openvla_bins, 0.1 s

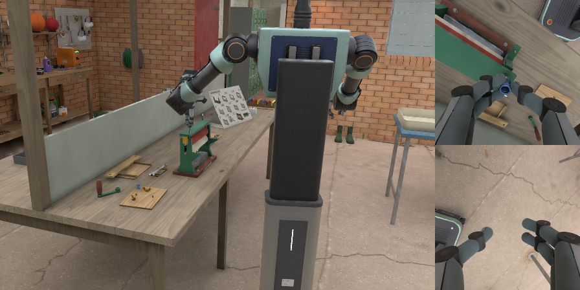R 645 -166 2139, 20 89 41, 87 -35 34, 42, tips 0 -30 145, 12 29 146, -12 28 146. L -139 -110 2002, -5 95 32, 20 32 -93, 6, tips 0 12 146, 12 -11 147, -12 -11 146. Base. Camera 800, 3 -95 -31

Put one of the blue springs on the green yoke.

128 128 128 128 128 128 85 128 128 128 128 128 128 128 128 128 128 132 129 128 128 128 0 128 128 128 128 128 128 128 128 128 128 128 128
